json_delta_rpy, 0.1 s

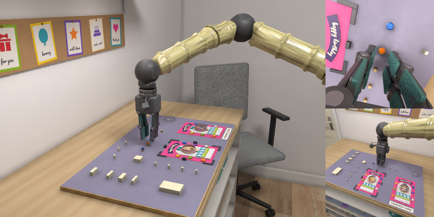R 803 28 60, -1 0 -100, 100 -2 -1, 24. Camera 395 978 498, 33 -89 -31, -94 -35 -1

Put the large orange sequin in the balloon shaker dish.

{"arm": {"position": {"x": 0.2, "y": -0.2, "z": -5.1}}}
